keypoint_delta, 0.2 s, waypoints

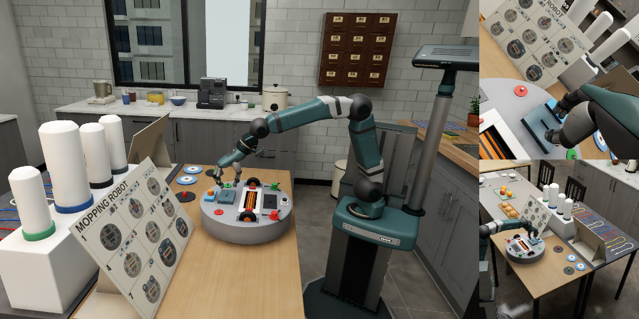R -32 497 1000, 1 100 0, -100 1 -9, 33, tips 15 23 124, 24 71 126, 6 71 125. Base. Camera 1495, 1 37 93, 100 -2 0

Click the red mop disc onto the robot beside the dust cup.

R414509552493500500502499502t500500500i500500500m500500500 B500500500
